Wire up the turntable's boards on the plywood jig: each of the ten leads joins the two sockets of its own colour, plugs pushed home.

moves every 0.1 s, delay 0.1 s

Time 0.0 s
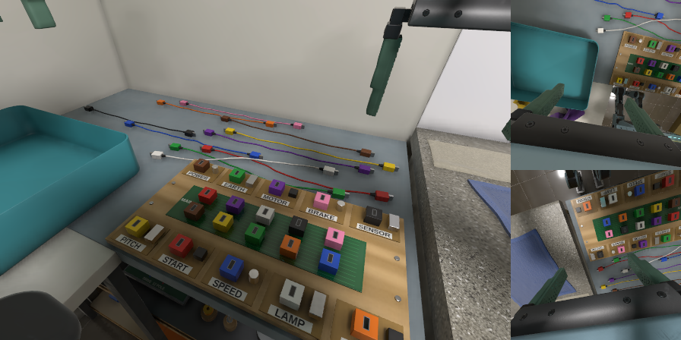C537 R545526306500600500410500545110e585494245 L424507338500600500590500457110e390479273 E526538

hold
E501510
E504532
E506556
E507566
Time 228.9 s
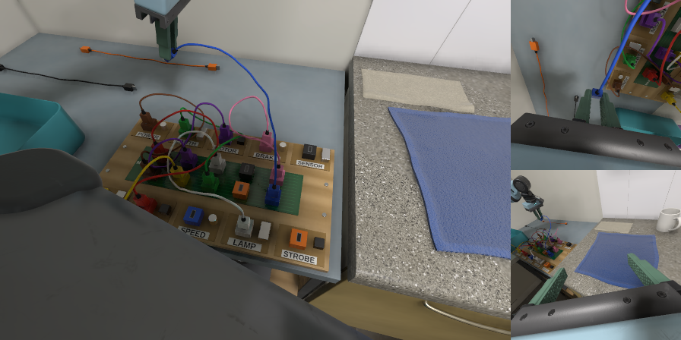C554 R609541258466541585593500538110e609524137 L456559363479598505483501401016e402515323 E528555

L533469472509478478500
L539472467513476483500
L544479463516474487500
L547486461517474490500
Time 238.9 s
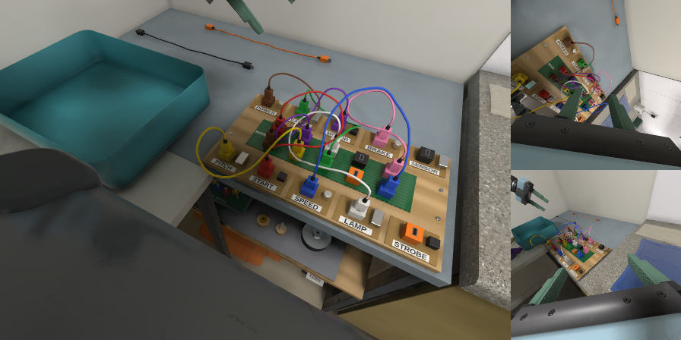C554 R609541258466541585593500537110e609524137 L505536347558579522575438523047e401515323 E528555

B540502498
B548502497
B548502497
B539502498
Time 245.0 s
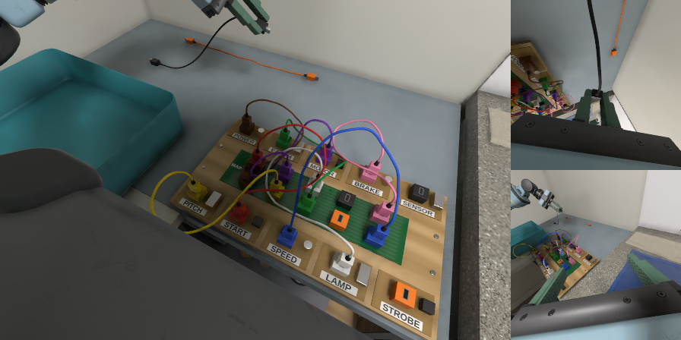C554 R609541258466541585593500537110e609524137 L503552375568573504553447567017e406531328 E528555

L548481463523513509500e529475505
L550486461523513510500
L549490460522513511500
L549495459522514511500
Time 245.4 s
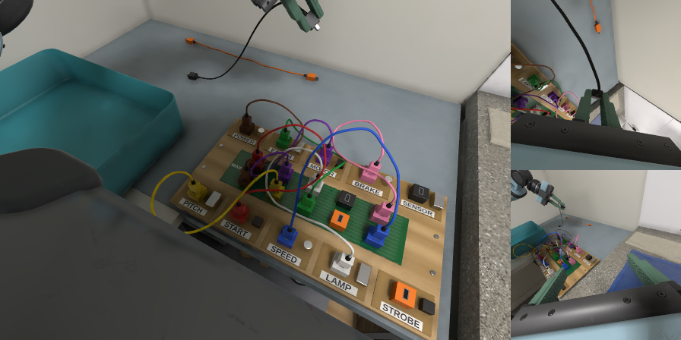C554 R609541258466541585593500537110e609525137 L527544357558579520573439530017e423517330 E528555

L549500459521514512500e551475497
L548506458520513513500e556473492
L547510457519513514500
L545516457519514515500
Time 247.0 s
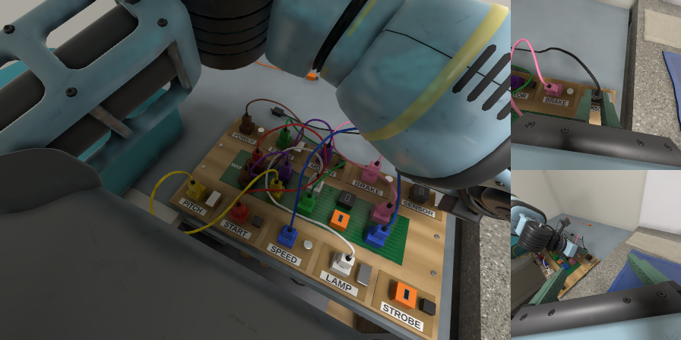C554 R609541258466541585593500537110e609525137 L572582305527580553589501453017e492516309 E528555

hold
L500500500
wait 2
L500502501
L501504501500500501500
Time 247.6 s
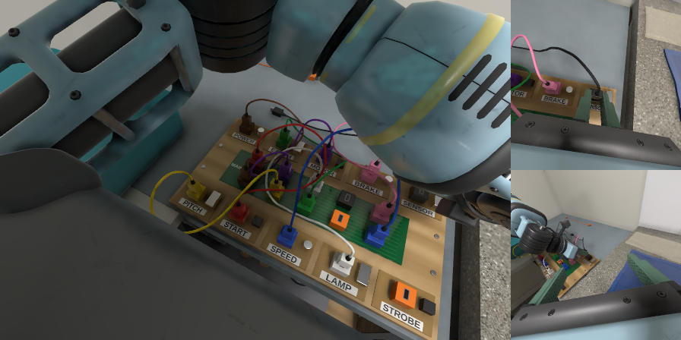C554 R609541258466541585593500537110e609525137 L572583305527580553589501453017e492517309 E528555

L501506502499499501500
L501508502
L501508502
L501507501
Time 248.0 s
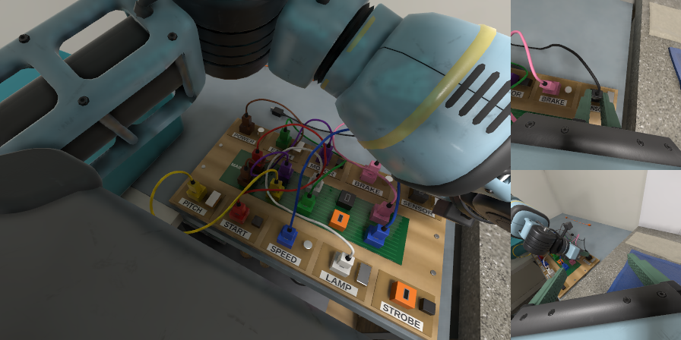C554 R609541258466541585593500537110e609525137 L572586306526581553589502454017e493519309 E528555

L500507500
L500508499
L500510500499500501500
L500513500498500502500
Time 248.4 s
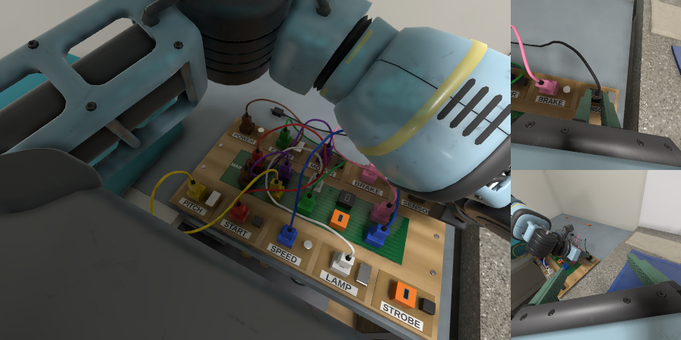C554 R609541258466541585593500537110e609525137 L572588306526580553589502454016e493520309 E528555

L500515500497500502500
L499517500
hold
hold
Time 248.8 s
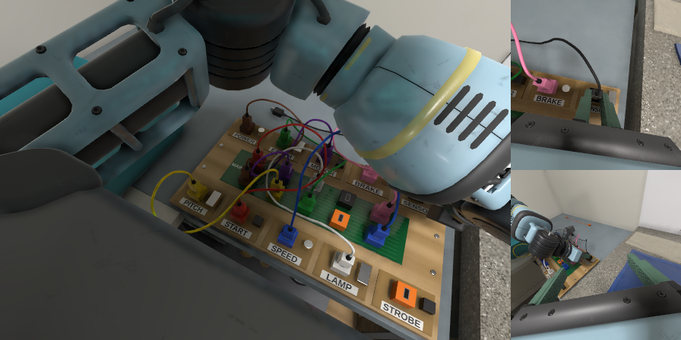C554 R609541258466541585593500537110e610525137 L573589306526581553589501455016e494522310 E528555

L500509500499500501500
L500505500500500501500
L500503500
L500502500500501501512
L500501500
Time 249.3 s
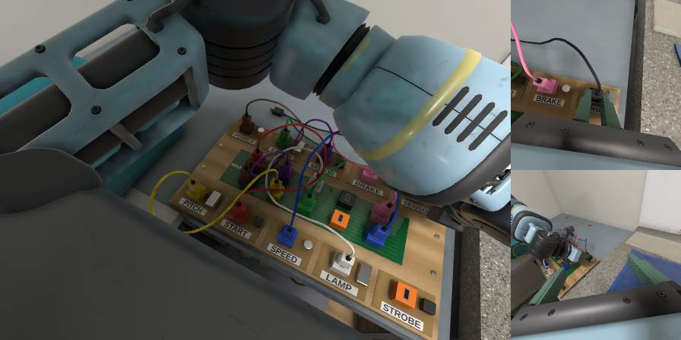C554 R609541258466541585593500537110e609525137 L572589306526581553589501455016e493521309 E528555

hold
hold
L500498500499500501500
L500486503495500503500e496491501
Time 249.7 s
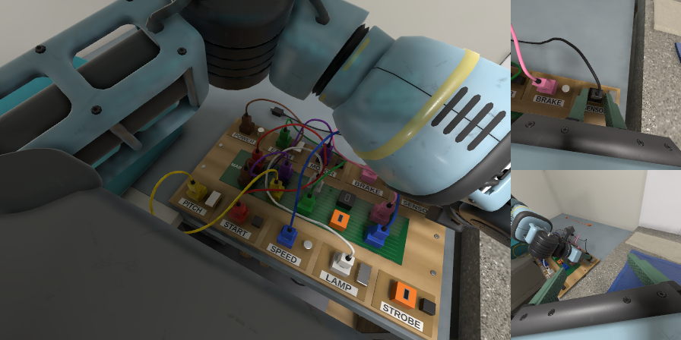C554 R609541258466541585593500537110e609525137 L572589305526581553589502454028e493521309 E528555

L500473507489500506500e491486504
L500460511481501510500
L499454514475504514500
L496456515475510515500
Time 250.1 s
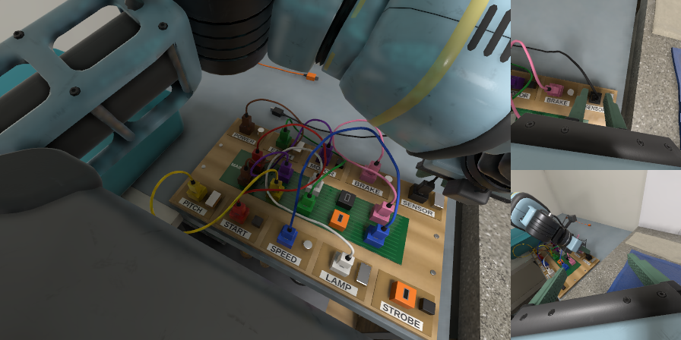C554 R609541258466541585593500537110e609525137 L572576309517592534588502453028e490517311 E528555

L494461515478515515500
L487461520483521513500
L480458526489526509500
L471460535495529505500
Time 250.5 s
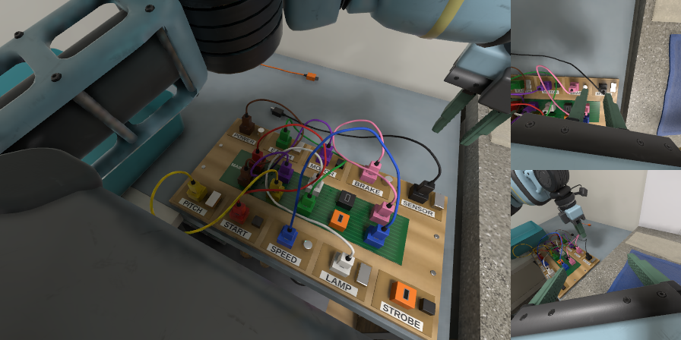C554 R609541258466541585593500537110e609525137 L569560315503600505576501435028e492516309 E528555

L462468541499531503519
L456482545500532501500e464491525
L453495545500532501500e457496527
L451508543500532501500
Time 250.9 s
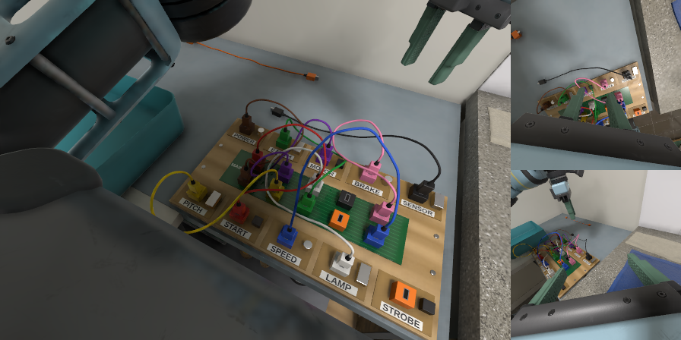C554 R609541258466541585593500537110e609525137 L554547332500600500540500408047e482511315 E528555

L451517541500532502500
L455523536500530508500
L462527530501526516500e493508506
L470528523504523523500e509496496
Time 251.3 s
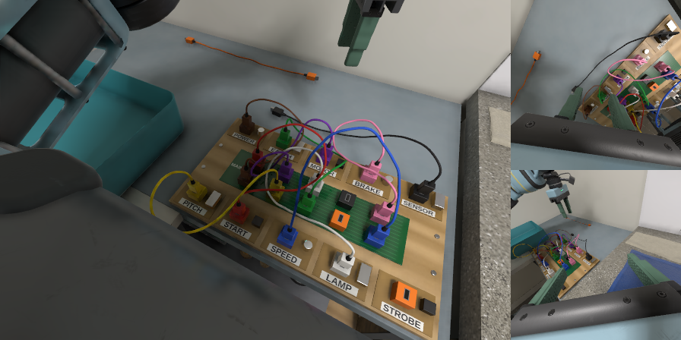C554 R609540258466541585593500537110e609525137 L533553349496600500495500400047e465515326 E528555

L476527519508520528500e519489488
L478528516511519530500e525492487
L480529515512518529500e522502490
L483532514513515528500e522512492
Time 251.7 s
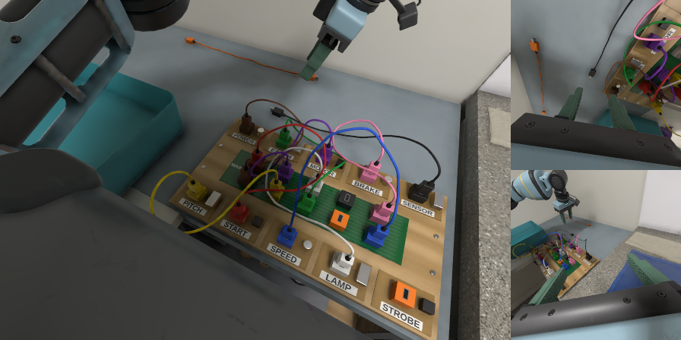C554 R609541258466541585593500537110e609525137 L520567359457588519460501408047e473514322 E528555

L486534511515511527500
L490532507513507522500
L494528504509503514500
L497520503505500507500
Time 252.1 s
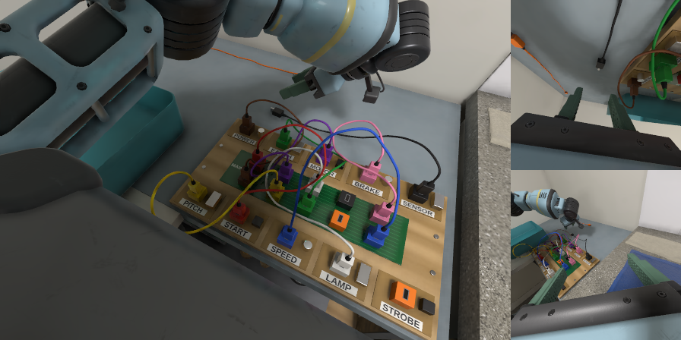C554 R609541258466541585593500537110e609525137 L515580363435565540447500415047e480521320 E528555

L499514501
L500508500500500500500
hold
hold
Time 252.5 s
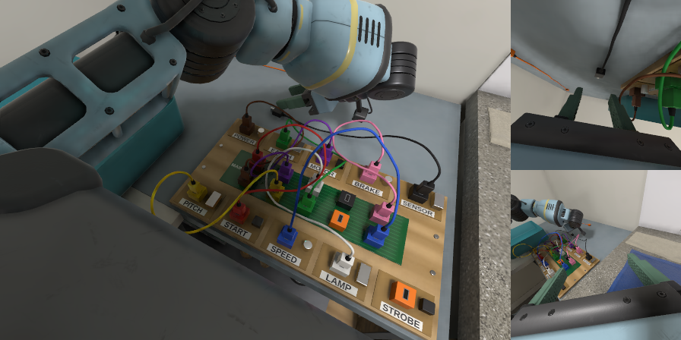C554 R609541258466541585593500537110e609525137 L514586363431558543447500415047e483527319 E528555

L499503501500500500479
L498506502
L496510503
L495512504
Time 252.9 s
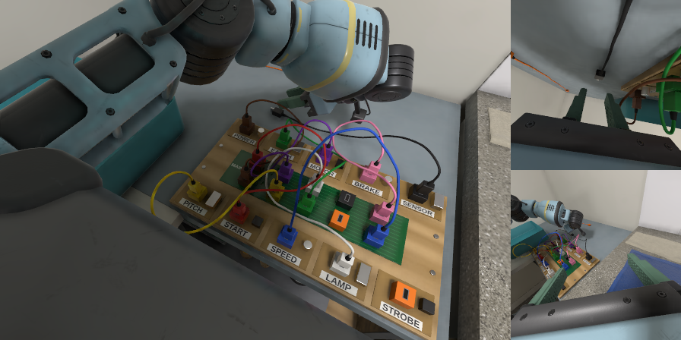C554 R609541258466541585593500537110e609525137 L513588364431558543447500415026e483528319 E528555

L495513504
L496513503500501500500
L497514502
L498514502
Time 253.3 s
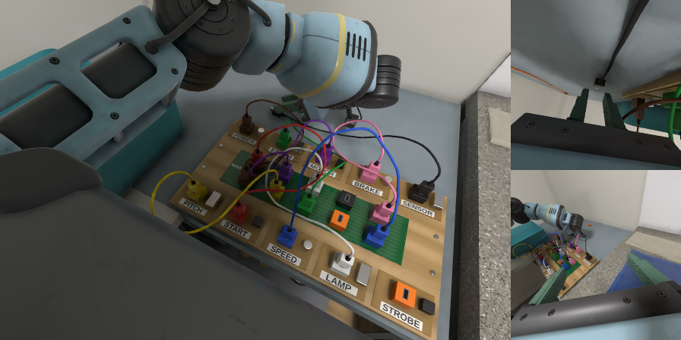C554 R609541258466541585593500537110e609525137 L511594365431558543447500415026e482532320 E528555

L499510501
L500506500
hold
L500501500
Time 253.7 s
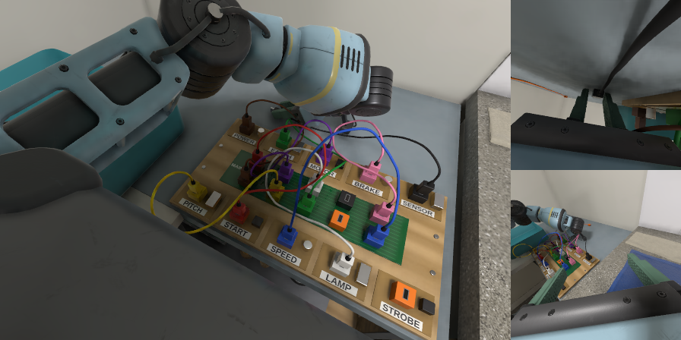C554 R609541258466541585593500537110e609525137 L511598366431558543447500415026e482534320 E528555

L500500500500500499473
hold
hold
hold
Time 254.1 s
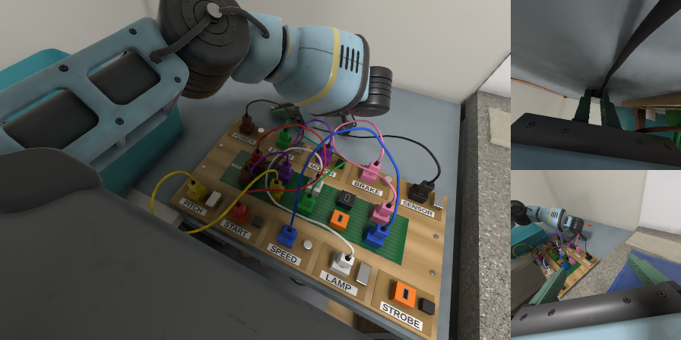C554 R609541258466541585593500537110e609525137 L511598366432559543447500415017e482534320 E528555

hold
hold
L500487500497500497500e494485502
L500472499494500492500e484472507
Re500501500 L501457497491497485500e473463510
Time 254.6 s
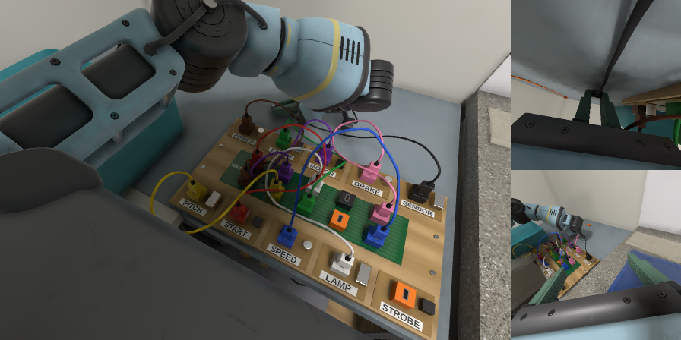C554 R609541258466541585593500537110e609525137 L511594366434562542446500416016e481531321 E528555

L502450495488494479500e467462510
L505447493487488476500
L507452490488482475500
L509455487490479475500
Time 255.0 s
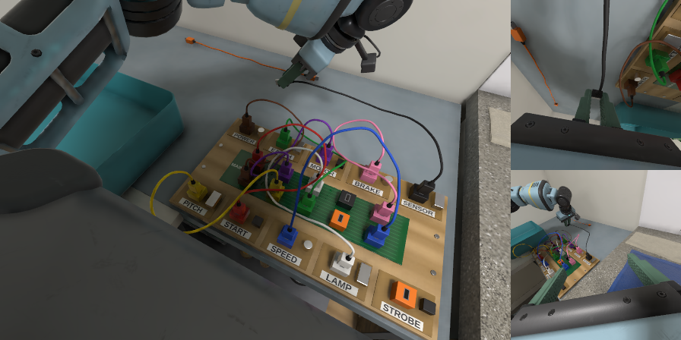C554 R609541258466541585593500537110e609525137 L513570362457588519462501408016e466514325 E528555

L511457484492478475500
L513460480494477475500e473482502
L516462475496476476500e472481500
L521465467499474480500e480483498
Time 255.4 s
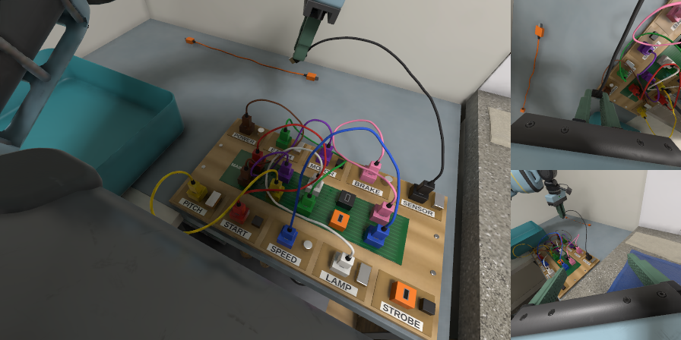C554 R609541258466541585593500537110e609525137 L519552354489599501496501400016e454506326 E528555

L526472459501473485500e490482494
L529483453503471486500
L529495449504471485500
L525510450506472484500
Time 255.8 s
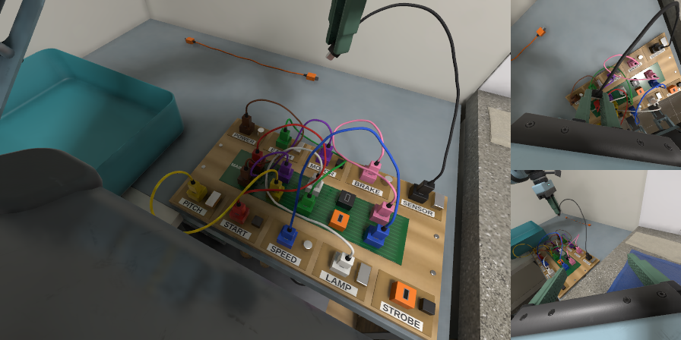C554 R609541258466541585593500538110e609525137 L531544334510599505537501407016e450499324 E528555

L521522453508472484500e496486493
L516530458509474485500
L512535463510475486500
L507539468510476488500
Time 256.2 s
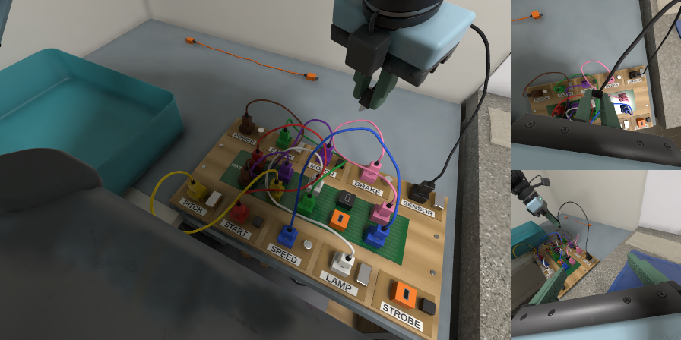C554 R609541258466541585593500537110e609525137 L538556316525593526571501429016e451494320 E528555

L503542472511477489500e531508496
L502542475511480490500e537523502
L500538480510487491500e534521500
L499530485507493494500
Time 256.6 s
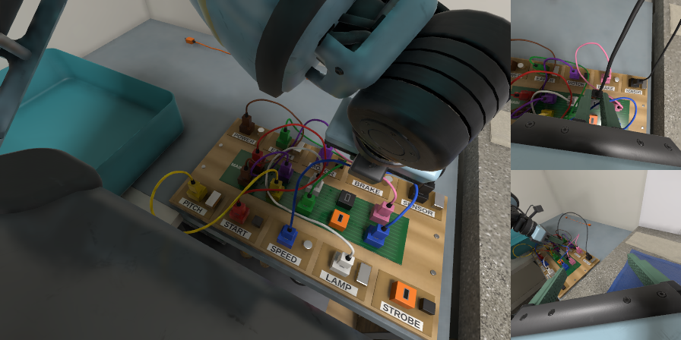C554 R609541258466541585593500537110e609525137 L539573305527584548587500451016e465499319 E528555

L497523490504497497500
L497517494502499499500
L498512496501500499500
L499508497
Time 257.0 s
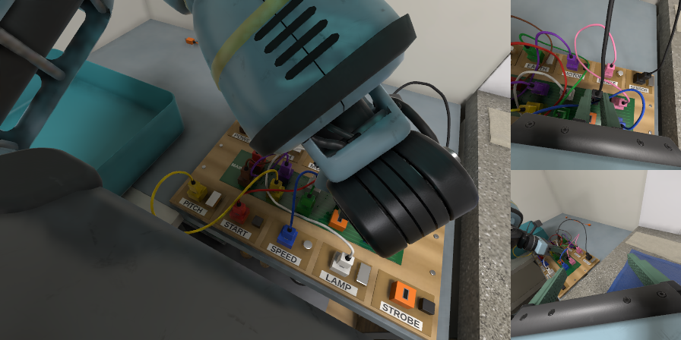C554 R609541258466541585593500537110e609525137 L538581302527581552589500454016e470503318 E528555

hold
L500501500
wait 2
L502498503
L504497507499499500500
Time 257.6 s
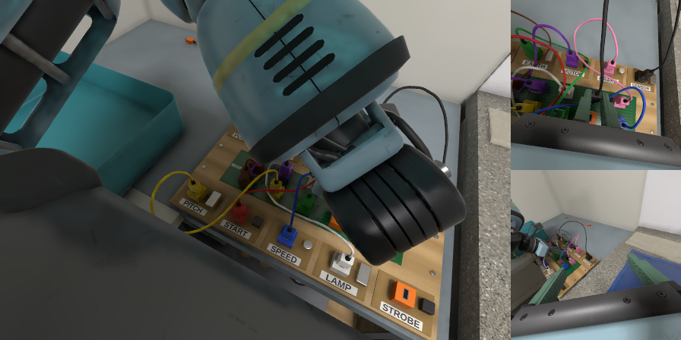C554 R609541258466541585593500537110e609525137 L538583302528581552589499454016e471504318 E528555

L506497511
L506500512
L505505509e501502500
L503509504
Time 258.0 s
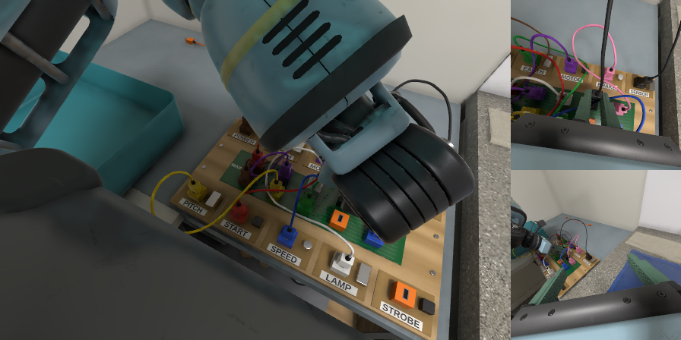C554 R609541258466541585593500537110e609525137 L540582306527581551589499454016e470505319 E528555

L499507498
L496505493
L495503491
L495502490
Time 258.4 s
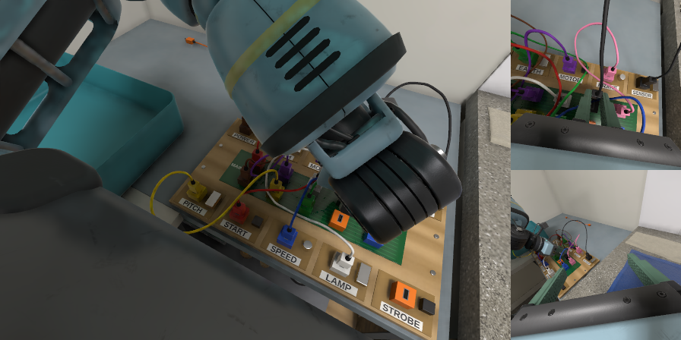C554 R609541258466541585593500537110e609525137 L540585305527581552589499454016e472505319 E528555

L495501491
L497501493
L498500497
hold
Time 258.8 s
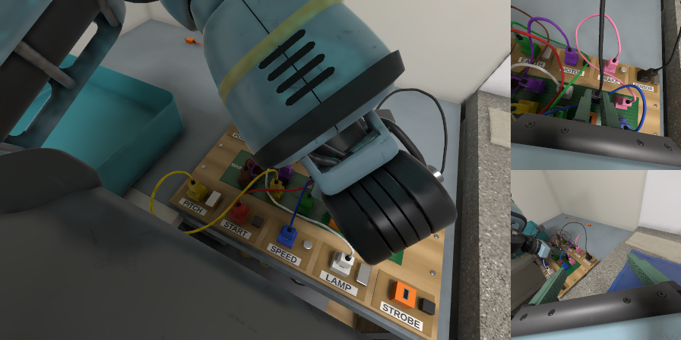C554 R609541258466541585593500537110e609525137 L538585302527581552589499454016e472506319 E528555

hold
hold
L501499504
L502498509
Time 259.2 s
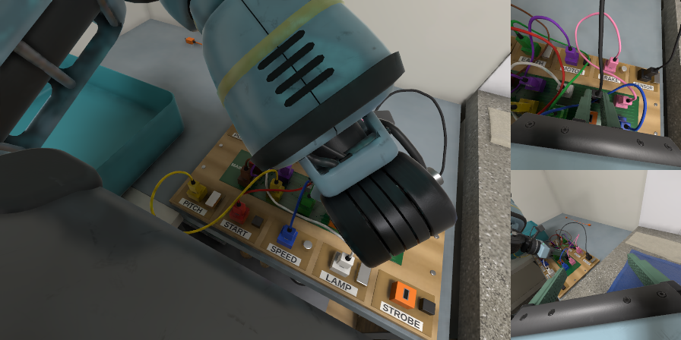C554 R609541258466541585593500537110e609525137 L538585302527581552589499454016e472506319 E528555

L502497514
L502497517e491497503
L503497519
L503497518500500501500
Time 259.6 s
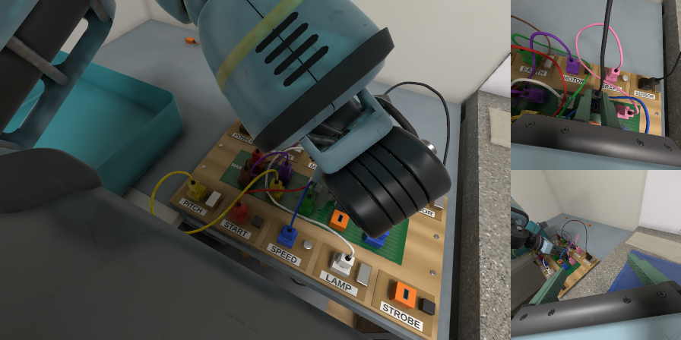C554 R609541258466541585593500537110e609525137 L539584308527581552589499454016e469505320 E528555

L503498515
L503499511
L501499506
hold
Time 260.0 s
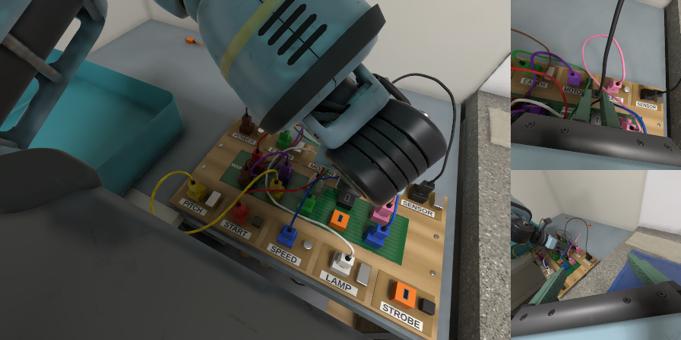C554 R609541258466541585593500537110e609525137 L540583314527582551589499455016e466506322 E528555

L500500500
hold
hold
hold
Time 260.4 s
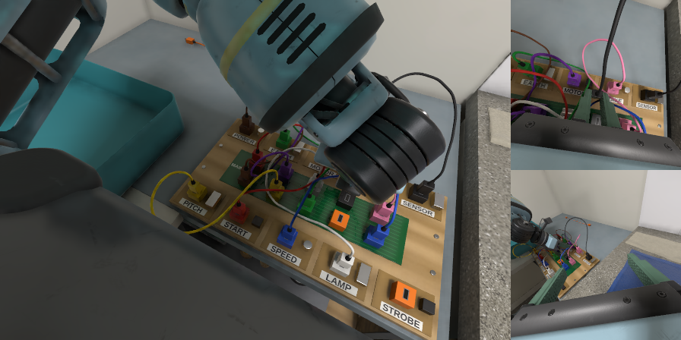C554 R609541258466541585593500537110e609525137 L540583314527582551589499454016e466506322 E528555

L500503499
L501505498
L500506496
L499505492
L499503489
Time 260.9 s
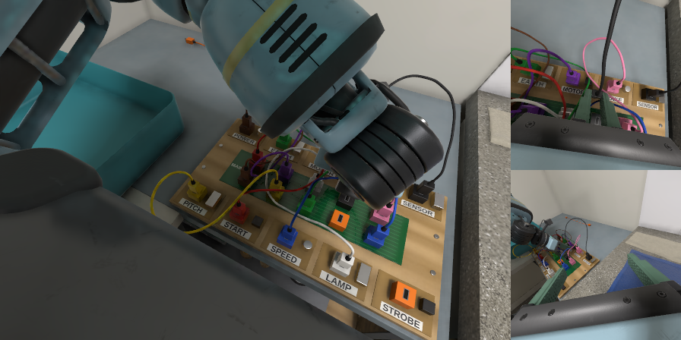C554 R609541258466541585593500537110e609525137 L540585313527582551589500454016e468507321 E528555

L499501487
L498500487e506496495
L497500486
L497500487
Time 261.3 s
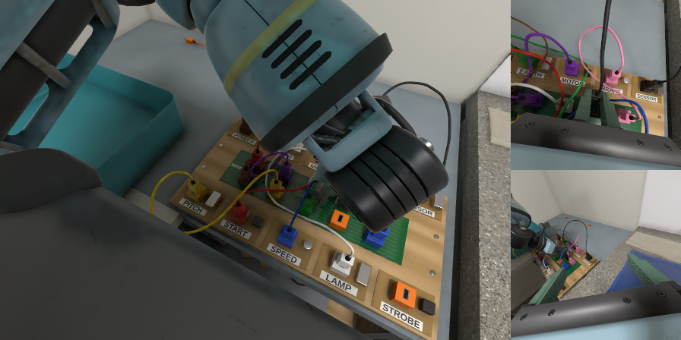C554 R609541258466541585593500537110e609525137 L539585307527581551589500454016e470506320 E528555

L497500487
L497500489
L498500492
L499500496
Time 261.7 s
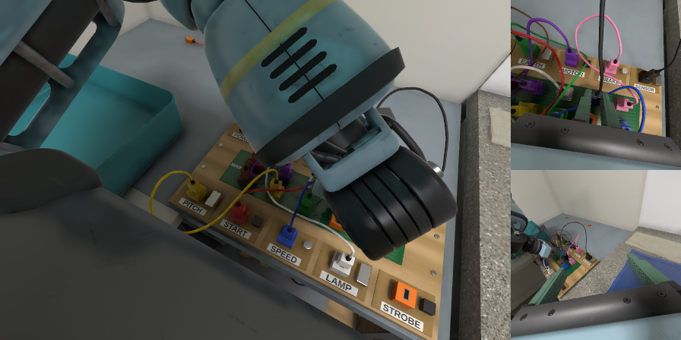C554 R609540258466541585593500537110e609525137 L538585302527581551589500454016e472505319 E528555

hold
hold
hold
L500500497
L501500494
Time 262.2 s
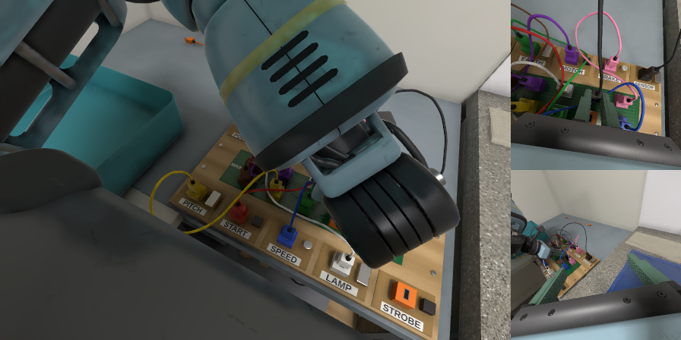C554 R609541258466541585593500537110e609525137 L538585301527582551589500455016e473505318 E528555

L501500491
L501501489
L500501488
L499500489e507498495
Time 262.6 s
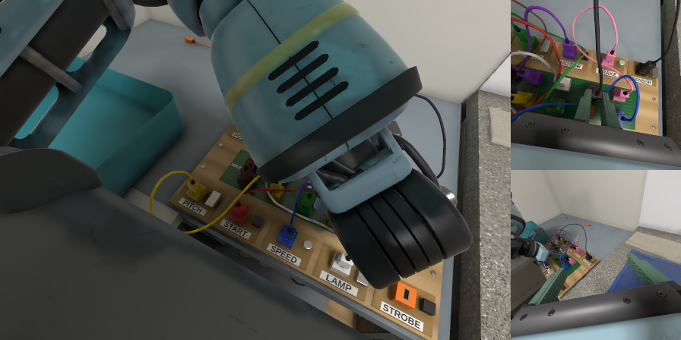C554 R609541258466541585593500537110e609525137 L538586297527582551589500454016e475506317 E528555

L499500490e506497495
L499500492e505498496
L499500499e500499500
L499500505
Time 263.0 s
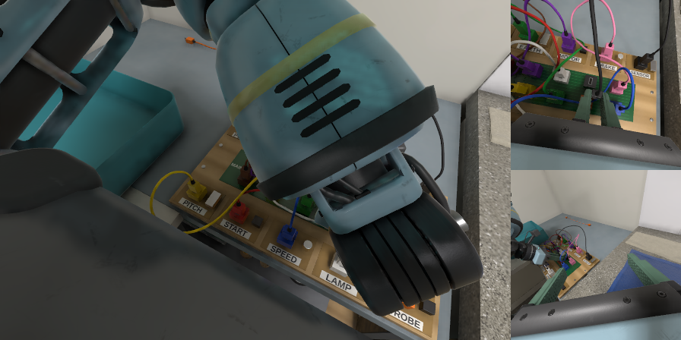C554 R609541258466541585593500537110e609525137 L538586294527581552589500454016e478505315 E528555

L498501510
L499500512
L500500512
L501500511
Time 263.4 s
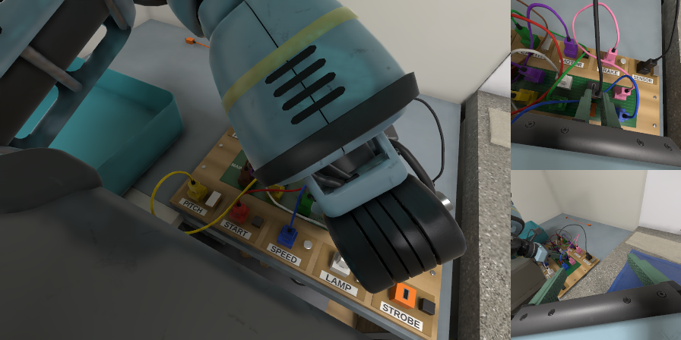C554 R609541258466541585593500537110e609525137 L537586298526582551589500454016e475506317 E528555

L502499510
L502499507
hold
L500500501
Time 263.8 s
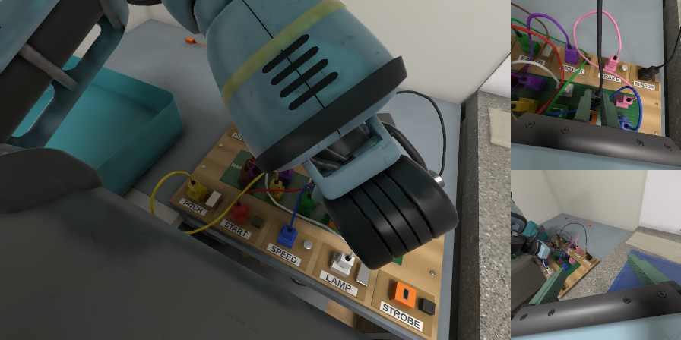C554 R609541258466541585593500537110e609525137 L538586302527582551589500454016e473506319 E528555

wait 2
L500501500500499499500
L500503500
L500505500
L500507500499500500500
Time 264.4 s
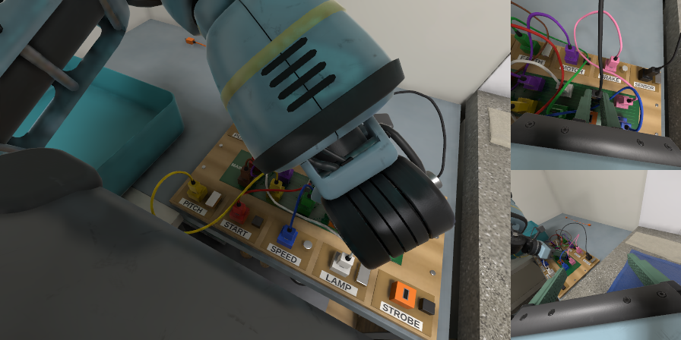C554 R609541258466541585593500537110e609525137 L538586302527581552589499455016e473507319 E528555

L500510500
L500513500498500501500e503507501
L500515500e503506501
L500516500497501502500
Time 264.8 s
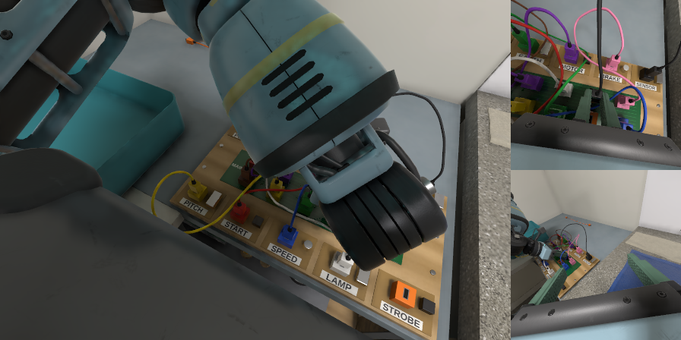C554 R609541258466541585593500537110e610525137 L538588302527581552590498456016e474508319 E528555

hold
hold
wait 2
L500508500498500501500
L500505500499500500500
